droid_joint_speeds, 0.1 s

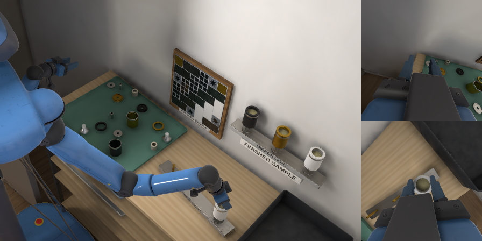R joints 55 41 79 11 -97 -21, 484 -724 163, 37 -22 -90, -51 -86 0, 44. L joints 8 -11 142 0 -60 0, 518 272 233, 94 12 -32, 12 -99 0, 42. Torso joints 680. Base. Camera -368 -1126 1573, 54 42 -73, 68 -73 8

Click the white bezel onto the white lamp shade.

[-0.01, -0.03, -0.01, 0.00, 0.05, 0.00, 0.54, 0.00, 0.00, 0.00, 0.00, 0.00, 0.00, 0.56, 0.000, 0.000, 0.000, 0.00]
